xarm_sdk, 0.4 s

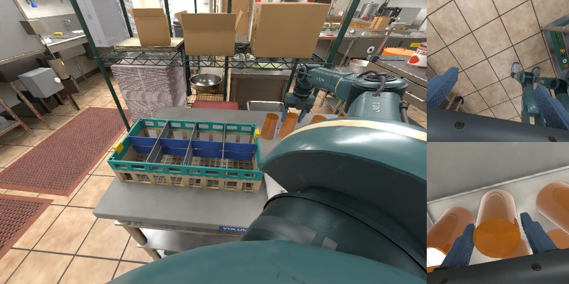R 281 -755 93, 1 0 -100, -77 -64 0, 64. L 374 433 257, 0 0 -100, 0 -100 0, 110. Base. Head -45 42. Camera 89 -59 517, 53 -52 -67, -70 -71 0
right.set_servo_cartesian([281.4, -754.9, 92.6, -179.8, -0.3, -49.9])
right.set_gripper_position(496)
left.set_servo_cartesian([374.4, 432.9, 256.7, 179.9, 0.0, 0.1])
left.set_gripper_position(850)
base.move(0.0, 0.0, 0.0)
head.move(-44.8, 41.9)

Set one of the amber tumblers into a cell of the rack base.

right.set_servo_cartesian([281.4, -754.8, 92.5, -179.8, -0.3, -50.0])
right.set_gripper_position(423)
left.set_servo_cartesian([374.3, 433.0, 256.8, 179.9, 0.0, 0.1])
